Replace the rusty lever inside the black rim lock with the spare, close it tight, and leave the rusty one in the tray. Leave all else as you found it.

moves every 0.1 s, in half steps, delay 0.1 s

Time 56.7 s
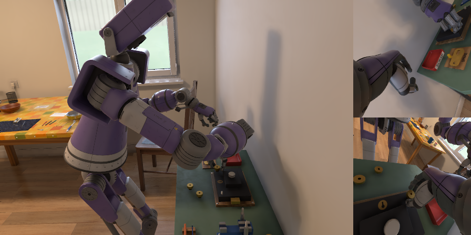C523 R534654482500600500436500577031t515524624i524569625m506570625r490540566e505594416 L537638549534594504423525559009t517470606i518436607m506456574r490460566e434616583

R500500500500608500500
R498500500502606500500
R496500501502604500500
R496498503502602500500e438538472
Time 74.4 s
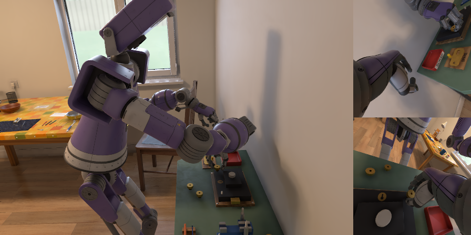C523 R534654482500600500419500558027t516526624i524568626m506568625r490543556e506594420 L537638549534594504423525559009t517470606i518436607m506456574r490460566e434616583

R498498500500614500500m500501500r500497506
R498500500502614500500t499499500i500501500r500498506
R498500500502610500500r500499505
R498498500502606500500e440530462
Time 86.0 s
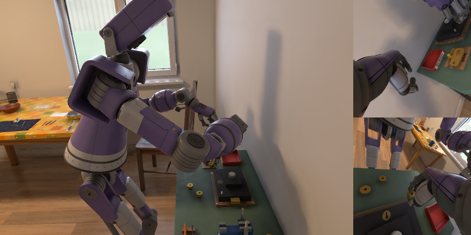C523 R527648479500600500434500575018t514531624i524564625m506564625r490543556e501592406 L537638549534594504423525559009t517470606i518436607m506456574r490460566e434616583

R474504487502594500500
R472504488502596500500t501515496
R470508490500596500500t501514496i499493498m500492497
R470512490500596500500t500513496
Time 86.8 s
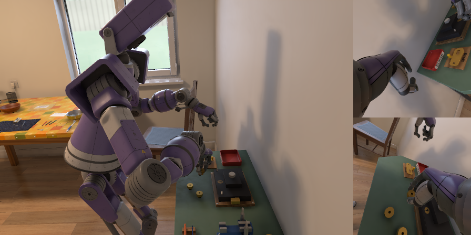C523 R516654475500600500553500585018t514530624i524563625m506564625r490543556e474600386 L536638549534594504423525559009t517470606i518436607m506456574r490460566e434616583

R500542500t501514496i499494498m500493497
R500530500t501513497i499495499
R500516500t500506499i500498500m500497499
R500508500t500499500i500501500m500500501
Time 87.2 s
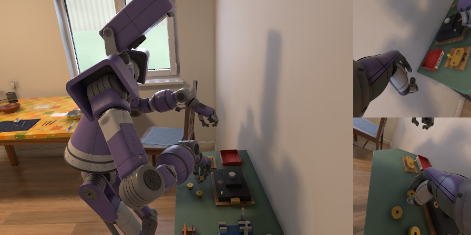C523 R515663475500600500560500580018t514530624i523563625m506564625r490543556e470604388 L537638549534594504423525559009t517470606i518436607m506456574r490460566e434616583

Rt500499500m500501500
Rt500498500i500502500m500502500
Rt500498500i500502500
Rt500497500i500503500m500503500
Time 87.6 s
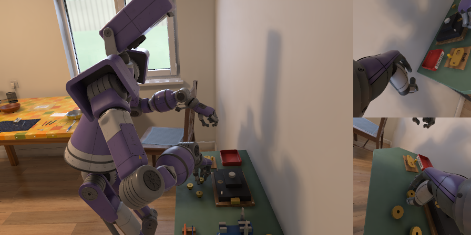C523 R515664475500600500560500580023t514528625i524565625m506566626r490543556e470604388 L537638549534594504423525559009t517470606i518436607m506456574r490460566e434616583

Rt501494500i500506500m500505500r500499504
Ri500504500r500499505
Rr500499505
Rt501501499i500499500m500500499r500499506
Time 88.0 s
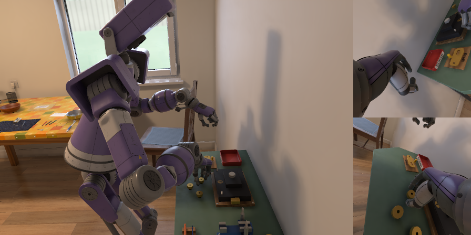C523 R515664475500600500560500580033t514523625i524570625m506571626r490542560e470604388 L537638549534594504423525559009t517470606i518436607m506456574r490460566e434616583

R500488500t501496499i500505500m500505499r500499505
R500470500t500490500i500511501m500510500r500499504
R500446498t500484500i500516500m500515500
R502428498t500486500i500513500m500513500
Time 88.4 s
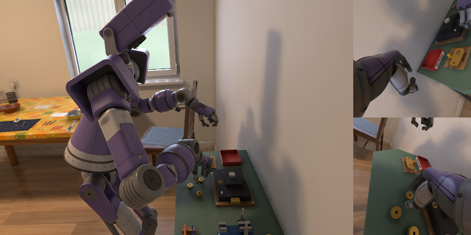C523 R515660475500600500560500580047t515516624i524578626m506578625r490540565e470603387 L537638549534594504423525559009t517470606i518436607m506456574r490460566e434616583

R521428493500518500500i500508500e519480493
R552438483500546500500t500496500e519494505
R577460473500570500500e517514522
R591484469500582500500
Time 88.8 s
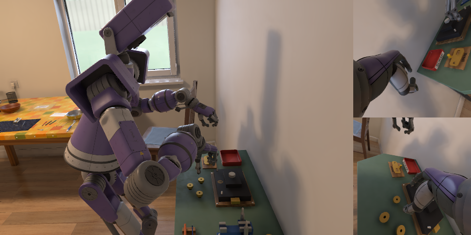C523 R523646472500600500576500565069t515505624i524589626m506588625r490540566e474600386 L537638549534594504423525559009t517470606i518436607m506456574r490460566e434616583

R595500469500586500500
R593504469498584500500
R575516475498568500500
R546530485498540498500
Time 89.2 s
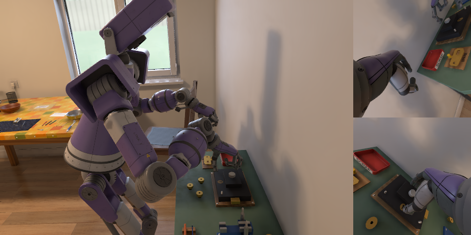C523 R542645465499600500599501511069t515505624i524589626m506588625r490540566e478607396 L537638549534594504423525559009t517470606i518436607m506456574r490460566e434616583

R521540491500520498500
R506536497
R500530500
R500526502t500502500m500499500e498500500
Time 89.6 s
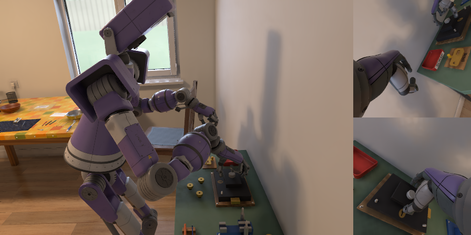C523 R546653464500600501600500497069t515505624i524589626m506588625r490540566e478611402 L537638548534594504423525559009t517470606i518436607m506456574r490460566e434616583

R500520500t500508500i500495500m500494500
Rt500513500i500489500m500488500
R500504500t500512500i500489500m500488500
R500502500t500501500i500498500m501500500
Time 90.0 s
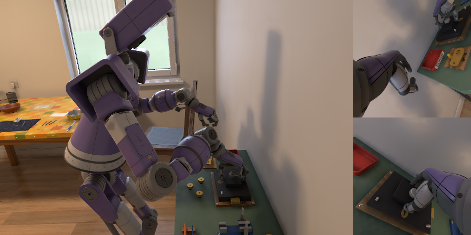C523 R546656464500600501600500497058t515510624i524583626m506583626r490540566e478611402 L537638549534594504423525559009t517470606i518436607m506456574r490460566e434616583

Rt501517498i499495499m500494498r500500499
Rt502532494i499488498m500487496r500500497
Rt503541489i498482497m499481495
Rr500500497
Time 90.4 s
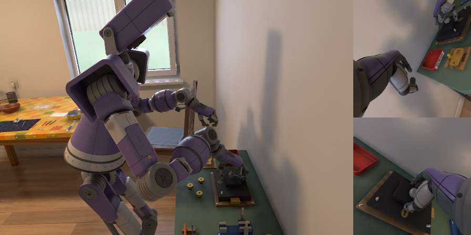C523 R546656464500600500600500497056t515512624i524582625m506582625r490540564e478611402 L537638549534594504423525559009t517470606i518436607m506456574r490460566e434616583

Rt504541489i498479497m500478495r500500497
R502496500i499479497
R502492500m500478494r500500497
R500484500
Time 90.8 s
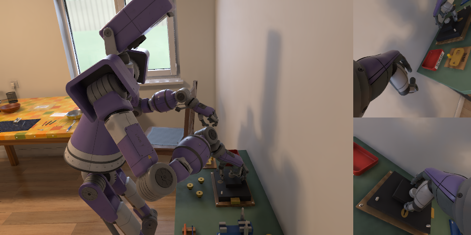C523 R546656464500600500600500497055t515512624i524582625m507582625r490540561e478611402 L537638549534594504423525559009t517470606i518436607m506456574r490460566e434616583

R500474500t503542488i498480497r500501497
R500464500 L501500490
R498456498 L504502471498500500500
R478460489r500501499 L507506447496502501500
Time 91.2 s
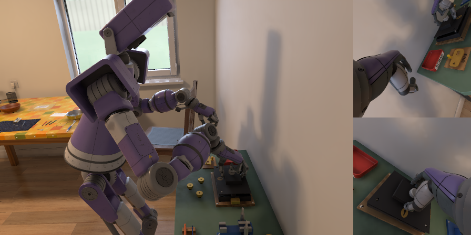C523 R546651464500600500600500497055t515512624i524582625m507582625r490541557e479610401 L537638547534594504423525558009t517470606i518436607m506456574r490460566e435617582

R450478473 L510508426494502503500
R426494458 L510508412492502503500
R414498449r499501499 L511508406492502503500
R414498445e436466430 L511508406492502503500
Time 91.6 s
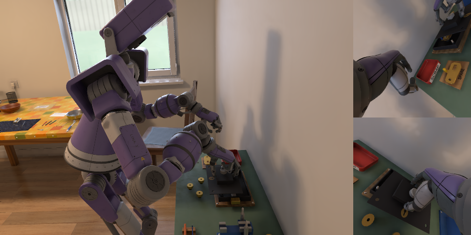C523 R535647457500600501600500497055t515512624i524582625m507582625r490542557e473608394 L539640531532595499423526558009t517470606i518436607m506456574r490460566e440622574

R413498437e433450424 L513510401492502503500
R421498426e431432425 L513508401492502503500
R434498420e435414424 L513508405492502503500
R444498413e443392427 L513508405492504503500
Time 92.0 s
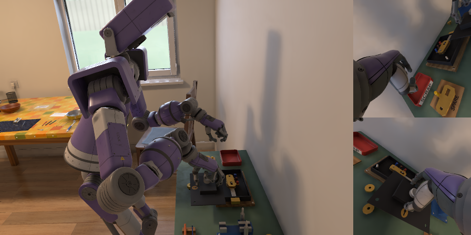C523 R518647444501600501600499497055t515512624i524582625m507582625r489543556e458599379 L542642510530595494423527558009t517470606i518436607m506456574r490460566e447628560

R453500412e457382437 L512510412492504503500e530506453
R465496424e472390455 L510506428492502503500e532498481
R476496445e486418474 L507504451e528494500
R488498469498500502500e494452487 L502504471e519496505
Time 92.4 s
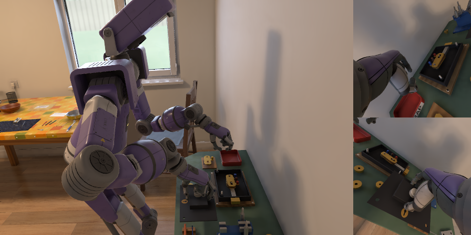C523 R508647427500600501600500498055t515512624i524582625m507582625r489543556e448576366 L544643493527596489424528558009t517470606i518436607m506456574r490460566e453630550

R496498486
L500500498
L500500502498500500500
hold
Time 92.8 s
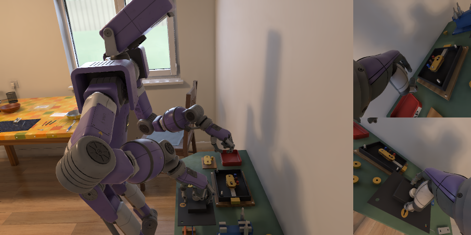C523 R507647424500600500600500498055t515512624i524582625m507582625r489543556e447569364 L544644491527596488424529558009t517470606i518436607m506456574r490460566e456629551

L500500500
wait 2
L500500498
L503502481503504504500
L509508462505506509500e543492488
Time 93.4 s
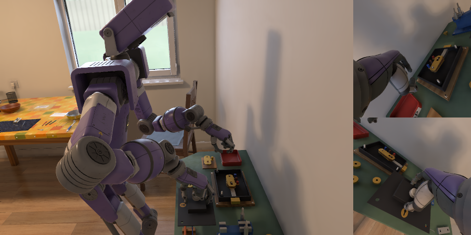C523 R507647424500600500600500498055t515512624i524582625m507582625r489543556e447569364 L544644490526596488424528558009t517470606i518436607m506456574r490460566e456629551

R500496500 L516514437508510515500e577480489
L521518420511512519500e601468488
L524518410511514521500e614456476
L524520410511514521500e603454455
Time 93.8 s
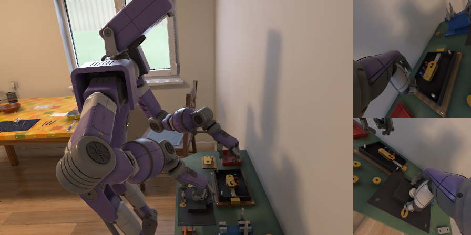C523 R507647424500600500600500497055t515512624i524582625m507582625r489543556e447569364 L548647476515599493426516565009t517470606i518436607m506456574r490460566e471625548

L523520416511514519500e578460437
L518522429508512517500e551470432
Rt505542488m499478494 L512526454505506509500e526482452
L503528479503502504500
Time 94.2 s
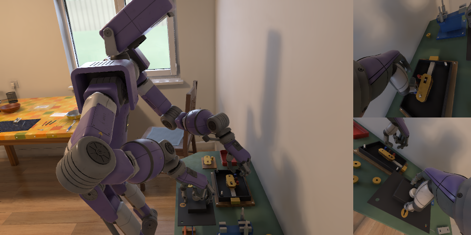C523 R507648424499600500600501498055t515512624i524582625m507582625r489543556e447570364 L552652460501600500431501572009t517470606i518436607m506456574r490460566e488617536

L501518494
hold
hold
hold
hold
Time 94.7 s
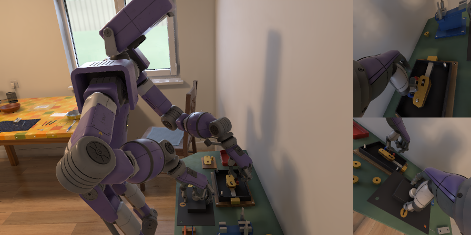C523 R507647424500600500600500498055t516512625i524582625m506581625r489543556e447569364 L552655458500600500431500573009t517470606i518436607m506456574r490460566e489616533

L498506502
Rt502542488i499480497m499479494 L496514501500502500500
L496518501
L498516500
L500518500
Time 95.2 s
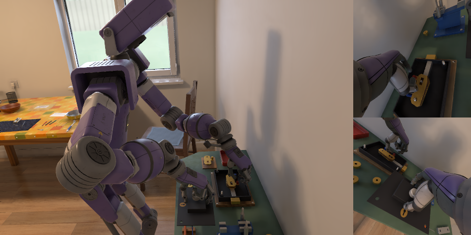C523 R507647424500600500600500498055t516512625i524582625m506581625r489543556e447569364 L551657458500600500432500573009t517470606i518436607m506456574r490460566e488617533

L500518500t500497500i500502500
L500512500t500495500i500505500
hold
Li501505500
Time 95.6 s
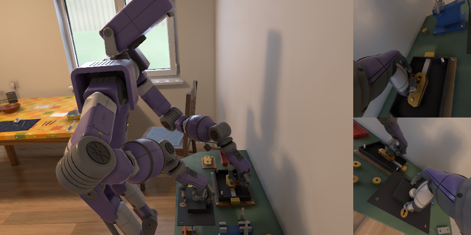C523 R507647424500600500600500498055t516512624i524582625m506582625r489543556e447569364 L551661458500600500432500573006t517468606i518438608m506456574r490460566e487617533

Lt500503500i501505500
Li500505500
L500502500i500505500
Li500505500
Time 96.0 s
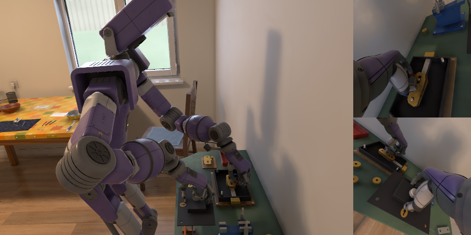C523 R507647424500600500600500498055t516512624i524582625m506582625r489543556e447569364 L551661458500600500432500573003t517468606i519444608m506456574r490460566e487617533

Lt500499500i500501500
L498500500t501496499i501502498m500500498r500500499
L498492502t501493497i501504496m500500497r500500497
L498484502i501505496m500500497
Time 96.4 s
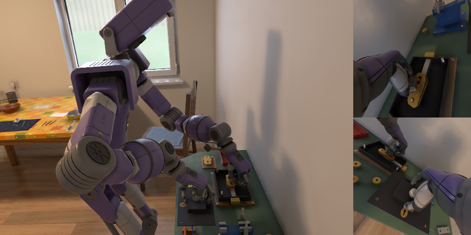C523 R507647424500600500600500498055t516512624i524582625m506582625r489543556e447569364 L551661458500600500432500573001t518467606i519446607m506456573r490460565e487617533

L500472500t500494498i501507497m500500497r500500497
Rt501542488 L497466505t500497499i501506498m500500497r500500497
L473470526t500499500i501504499m500500497
L448480550t500499499i501504498m500500497r500500497
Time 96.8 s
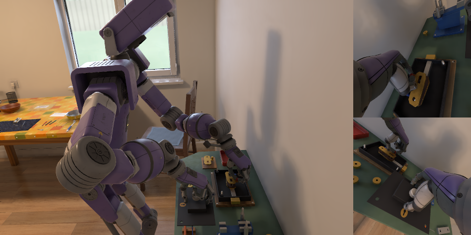C523 R507647424500600500600500498055t515512624i524582625m506582625r489543556e447569364 L551656459500600500432500573000t518466606i519446608m506456570r490459562e488617534

L429492568t500498498i501505497m500500497
L420496576t500497498i501506497m500500497r500499497
L418500578t500496497i501507496m500500497
L418502578t500495497r500499498
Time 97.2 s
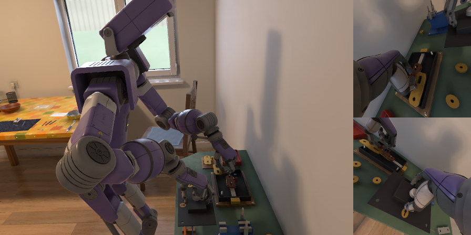C523 R507647424500600500600500498055t514512624i524582625m506582625r489543556e447569364 L538653471501600500432501573000t518466607i519446608m506456566r490459559e478622548

L422506575i501508496m500499498r500499499
L430510566t500495497r500499499
Rt504542488 L450524547r500499499
L470540528
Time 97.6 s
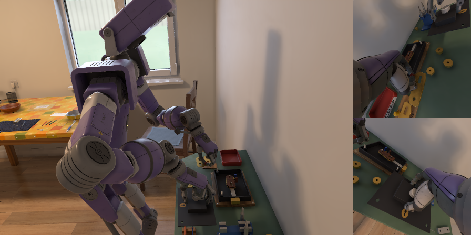C523 R507647424500600500600500498055t514512624i524582625m506582625r489543556e447569364 L522654487501600500432501573000t518466606i519446608m506455563r490458557e464623565

L486546514
L495542505
L500526502
L500510500
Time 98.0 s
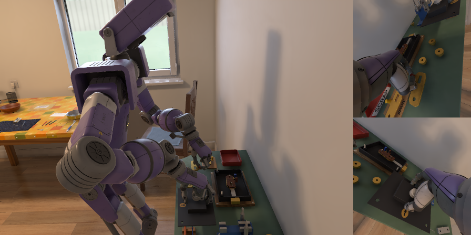C523 R507647424500600500600500498055t514512624i524582625m506582625r489543556e447569364 L518663491500600500432500573000t518466606i519446608m506455563r490457556e458623569

hold
hold
hold
L500504500500504498500
Rt505542488 L500510500499508496500
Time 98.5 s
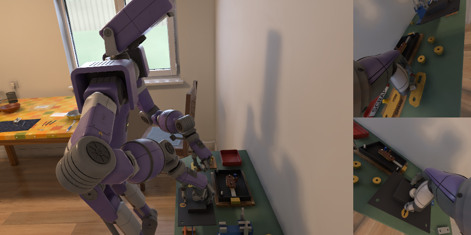C523 R507647424500600500600500498055t514512624i524582625m506582625r489543556e447569364 L518664491501600500432500573000t518466606i519446608m506455563r490457556e457623568

L500516500500508498500
L502516500500506498500
L502516500
L500516500t499496498i501506497
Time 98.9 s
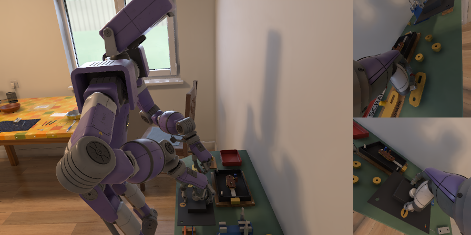C523 R507647424500600500600500498055t515512624i524582625m506582625r489543556e447569364 L518667491503600500436502577000t518466606i519446608m506455563r490457556e458623569

L498512500t500499499i501502499
Lt500501500i500499500
hold
Lt500502500i499498500
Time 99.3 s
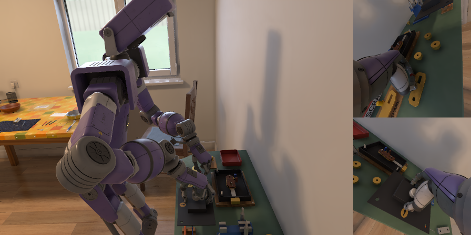C523 R507647424500600500600500498055t515512624i524582625m506582625r489543556e447569364 L518669491503600500436502577002t518467607i519445609m506455563r490457556e457623569

Lt500503500i499498500
Lt500506501i499493500m500500502r500501502
Lt500505500i499490499m500501505r500501505
Lt500502499i499493499m500500506r500501505
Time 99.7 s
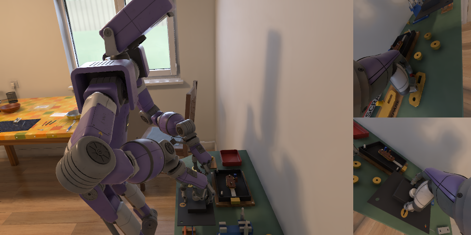C523 R507647424500600500600500498055t515512624i524582625m506582625r489543556e447569364 L518669491503600500436502577008t518471607i518440608m506455564r490458557e457623569

Li500498500m500500506r500501506
Lt500501500i500499500m500500506r500501505
Lt500500501r500501504
Lt500499501
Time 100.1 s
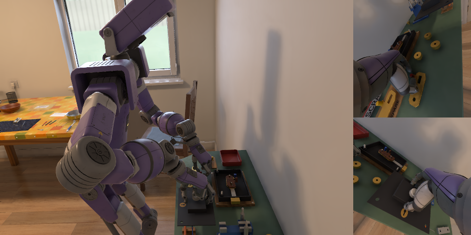C523 R507647424500600500600500498055t515512624i524582625m506582625r489543556e447569364 L518669491503600500436502577012t518473606i518435608m506456572r490459564e457623569

Lt500498500m500500501
hold
Li500501500
hold
L500498500
L500482500
L500462500
L502440500500498500500
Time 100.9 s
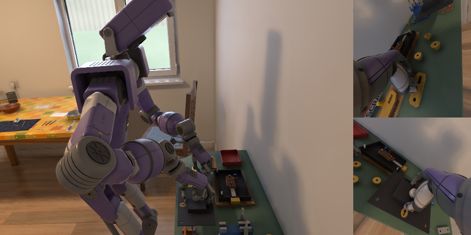C523 R507647424500600500600500498055t515512624i524582625m506582625r489543556e447569364 L518668491503600500436502577010t518471606i518435608m506456574r490460565e457623569

L506424497500496500500i500501500
L522430485500486500500t499499499i500502499
L536454471500476500500t499500500i500501500
L549476461500466502500
